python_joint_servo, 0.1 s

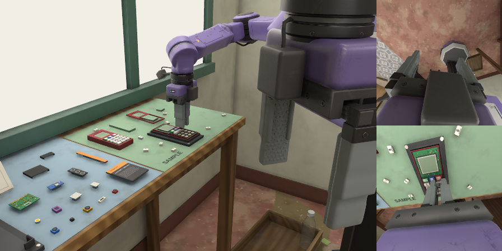R joints 131 94 38 129 50 101 55, 366 -360 45, 0 0 -100, -76 -65 0, 13. L joints 161 -14 -30 101 46 -82 -10, 462 362 275, 0 0 -100, 0 -100 0, 94. Torso joints 692. Base. Camera 640 590 432, -27 -89 -37, -96 29 1
right.servo_j([2.293, 1.641, 0.663, 2.258, 0.871, 1.757, 0.968])
right.gripper.move(0.013)
left.servo_j([2.805, -0.245, -0.525, 1.771, 0.811, -1.437, -0.183])
left.gripper.move(0.094)
torso.move(0.692)
base.move(0.000, 0.000, 0.000)

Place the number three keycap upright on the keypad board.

right.servo_j([2.290, 1.641, 0.659, 2.256, 0.871, 1.748, 0.971])
right.gripper.move(0.010)
